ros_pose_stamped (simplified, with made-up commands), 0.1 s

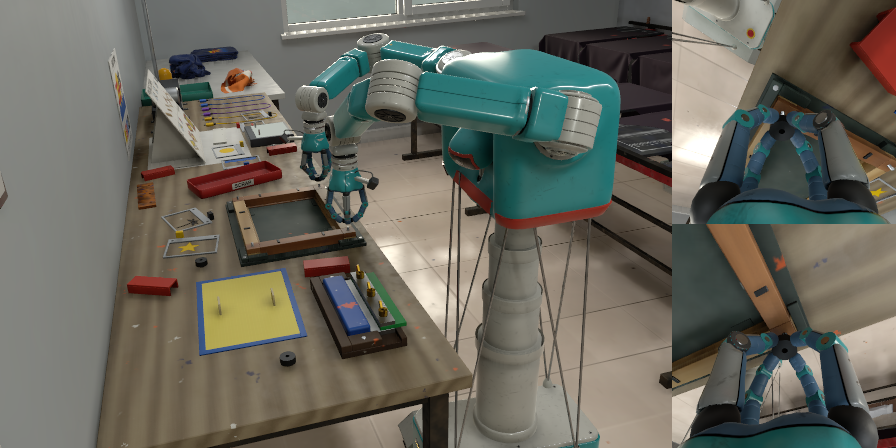R 416 -376 69, 0 0 -100, -91 -40 0, 22, tips 0 -18 122, 19 0 122, 0 18 123, -17 0 123. L 395 -66 67, 1 0 -100, 19 98 0, 21, tips 0 13 122, 17 0 123, 0 -21 123, -17 0 123. Base. Camera 632 1284 672, -14 -90 -41, -98 18 -6
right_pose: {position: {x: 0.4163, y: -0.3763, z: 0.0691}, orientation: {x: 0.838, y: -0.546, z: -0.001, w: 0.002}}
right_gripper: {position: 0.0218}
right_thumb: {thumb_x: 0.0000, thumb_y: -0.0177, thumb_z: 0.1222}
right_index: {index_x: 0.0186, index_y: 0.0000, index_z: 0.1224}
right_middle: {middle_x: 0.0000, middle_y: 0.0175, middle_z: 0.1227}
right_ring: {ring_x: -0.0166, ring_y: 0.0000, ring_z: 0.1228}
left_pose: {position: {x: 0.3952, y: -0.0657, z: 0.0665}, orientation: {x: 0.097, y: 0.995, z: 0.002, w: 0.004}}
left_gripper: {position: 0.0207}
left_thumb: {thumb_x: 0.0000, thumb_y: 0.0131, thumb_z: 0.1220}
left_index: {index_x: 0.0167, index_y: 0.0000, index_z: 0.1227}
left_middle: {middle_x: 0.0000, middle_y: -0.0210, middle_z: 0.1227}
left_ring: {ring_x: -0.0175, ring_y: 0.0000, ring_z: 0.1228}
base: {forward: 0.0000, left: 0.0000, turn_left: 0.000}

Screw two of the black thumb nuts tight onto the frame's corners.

right_pose: {position: {x: 0.4162, y: -0.3767, z: 0.0647}, orientation: {x: 0.859, y: -0.512, z: -0.001, w: 0.002}}
right_gripper: {position: 0.0066}
right_thumb: {thumb_x: 0.0000, thumb_y: -0.0084, thumb_z: 0.1181}
right_index: {index_x: 0.0036, index_y: -0.0020, index_z: 0.1154}
right_middle: {middle_x: -0.0010, middle_y: 0.0025, middle_z: 0.1157}
right_ring: {ring_x: -0.0005, ring_y: -0.0020, ring_z: 0.1148}
left_pose: {position: {x: 0.3948, y: -0.0653, z: 0.0612}, orientation: {x: 0.067, y: 0.998, z: -0.002, w: 0.006}}
left_gripper: {position: 0.0059}
left_thumb: {thumb_x: -0.0010, thumb_y: 0.0020, thumb_z: 0.1154}
left_index: {index_x: 0.0018, index_y: 0.0010, index_z: 0.1149}
left_middle: {middle_x: -0.0050, middle_y: -0.0040, middle_z: 0.1147}
left_ring: {ring_x: -0.0026, ring_y: 0.0010, ring_z: 0.1158}
base: {forward: -0.0001, left: 0.0000, turn_left: 0.000}
